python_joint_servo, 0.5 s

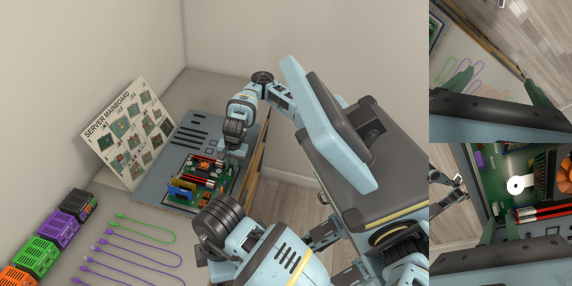R joints 108 75 -81 135 -93 91 -1, 364 -318 45, 0 0 -100, 87 -49 0, 21. L joints 155 33 -102 83 119 -101 50, 526 199 300, 0 0 -100, 0 100 0, 110. Torso joints 377. Base. Camera 585 462 947, -14 -71 -69, -98 18 0
right.servo_j([1.881, 1.312, -1.409, 2.352, -1.628, 1.589, -0.021])
right.gripper.move(0.021)
left.servo_j([2.703, 0.581, -1.789, 1.456, 2.069, -1.764, 0.867])
left.gripper.move(0.110)
torso.move(0.377)
base.move(0.000, 0.000, 0.000)

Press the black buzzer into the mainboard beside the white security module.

right.servo_j([1.917, 1.311, -1.371, 2.353, -1.570, 1.635, -0.019])
right.gripper.move(0.019)
